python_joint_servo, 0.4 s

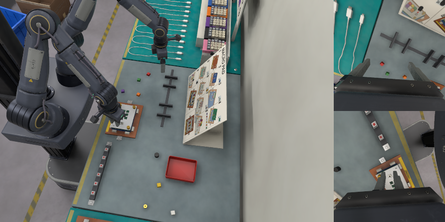R joints -76 60 -66 126 54 44 88, 332 -79 898, 0 0 -100, -92 38 0, 21. L joints -4 33 -19 97 -13 47 17, 477 298 927, 1 0 -100, 34 -94 0, 110. Torso joints 539. Base. Camera 636 -608 1912, -7 53 -85, 99 16 2
right.servo_j([-1.328, 1.054, -1.156, 2.196, 0.948, 0.771, 1.531])
right.gripper.move(0.021)
left.servo_j([-0.072, 0.574, -0.327, 1.699, -0.223, 0.827, 0.289])
left.gripper.move(0.110)
torso.move(0.539)
base.move(0.000, 0.000, 0.000)

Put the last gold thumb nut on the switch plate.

right.servo_j([-1.262, 1.027, -1.150, 2.184, 0.912, 0.750, 1.417])
right.gripper.move(0.030)
left.servo_j([-0.071, 0.576, -0.326, 1.698, -0.223, 0.827, 0.289])
